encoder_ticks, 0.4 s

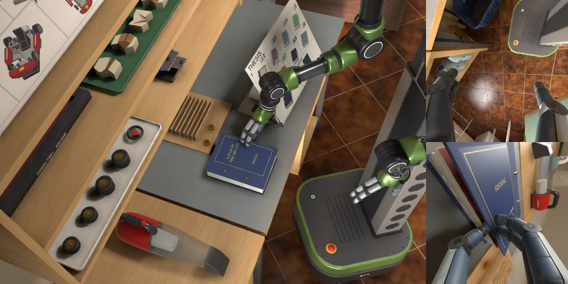R joints -11 -12 98 2 -76 -26, 479 -98 77, 63 43 -64, 50 41 76, 1, tips 0 -12 147, 12 5 145, -12 5 145. L joints 1 -51 132 0 -105 1, 136 222 118, 28 1 -96, -96 -3 -28, 126, tips 0 75 145, 12 -74 147, -12 -74 147. Torso joints 816. Base. Camera 670 798 1485, -4 -55 -84, -98 19 -8
1925,1911,3168,2071,1179,1751,1,0,-12,147,12,5,145,-12,5,145,2062,1463,3551,2050,858,2056,126,0,75,145,12,-74,147,-12,-74,147,816,0,0,2048

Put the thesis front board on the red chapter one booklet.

1957,1895,3185,2077,1166,1719,9,0,-17,146,12,10,146,-12,10,145,2060,1463,3552,2051,859,2057,126,0,75,145,12,-74,147,-12,-74,147,816,0,0,2048
